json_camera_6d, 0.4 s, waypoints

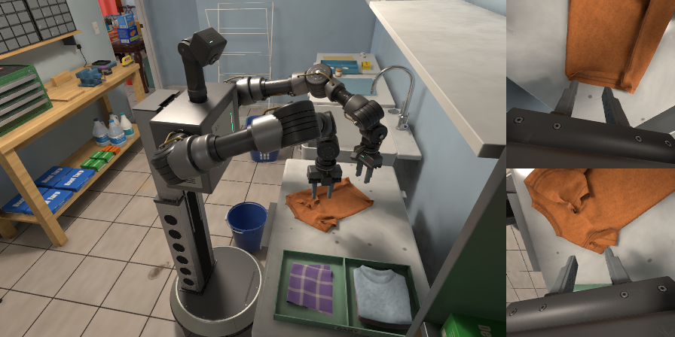R 250 96 1088, 4 81 58, 100 -4 -2, 44. L 438 33 1192, 4 81 59, -39 -53 75, 39. Base. Camera 1713, -4 -81 -58
{"right": {"position": [0.250, 0.096, 1.088], "rotation": [-0.007, -0.585, 0.811, 0.999, -0.037, -0.017], "gripper": 0.044}, "left": {"position": [0.438, 0.033, 1.192], "rotation": [-0.920, 0.255, -0.297, -0.390, -0.528, 0.754], "gripper": 0.039}, "base": [0.000, 0.000, 0.000]}

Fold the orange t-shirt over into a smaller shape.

{"right": {"position": [0.257, 0.112, 1.089], "rotation": [-0.375, -0.533, 0.759, 0.926, -0.252, 0.280], "gripper": 0.041}, "left": {"position": [0.447, 0.054, 1.192], "rotation": [-0.920, 0.262, -0.292, -0.390, -0.526, 0.755], "gripper": 0.036}, "base": [0.000, 0.000, 0.000]}
